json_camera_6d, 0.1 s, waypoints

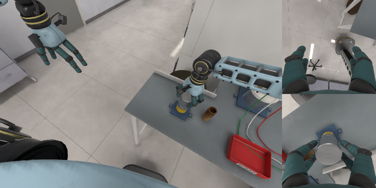R 218 23 591, 0 57 82, -51 -70 49, 56, tips 19 -36 131, 19 36 131, -19 36 131, -19 -36 131. L -276 -115 448, 0 58 82, 96 24 -17, 112, tips 19 66 131, 19 -66 131, -19 -66 131, -19 66 131. Base. Camera 617, 0 -58 -82
{"right": {"position": [0.218, 0.023, 0.591], "rotation": [-0.858, 0.421, -0.295, -0.514, -0.703, 0.492], "gripper": 0.056, "thumb": [0.019, -0.036, 0.131], "index": [0.019, 0.036, 0.131], "middle": [-0.019, 0.036, 0.131], "ring": [-0.019, -0.036, 0.131]}, "left": {"position": [-0.276, -0.115, 0.448], "rotation": [0.295, -0.780, 0.551, 0.956, 0.240, -0.171], "gripper": 0.112, "thumb": [0.019, 0.066, 0.131], "index": [0.019, -0.066, 0.131], "middle": [-0.019, -0.066, 0.131], "ring": [-0.019, 0.066, 0.131]}, "base": [0.000, 0.000, 0.000]}

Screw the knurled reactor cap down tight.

{"right": {"position": [0.218, 0.023, 0.592], "rotation": [-0.851, 0.430, -0.302, -0.526, -0.696, 0.489], "gripper": 0.056, "thumb": [0.019, -0.037, 0.130], "index": [0.019, 0.036, 0.131], "middle": [-0.019, 0.037, 0.131], "ring": [-0.019, -0.036, 0.131]}, "left": {"position": [-0.276, -0.115, 0.448], "rotation": [0.294, -0.781, 0.551, 0.956, 0.240, -0.170], "gripper": 0.112, "thumb": [0.019, 0.066, 0.131], "index": [0.019, -0.066, 0.131], "middle": [-0.019, -0.066, 0.131], "ring": [-0.019, 0.066, 0.131]}, "base": [0.000, 0.000, 0.000]}
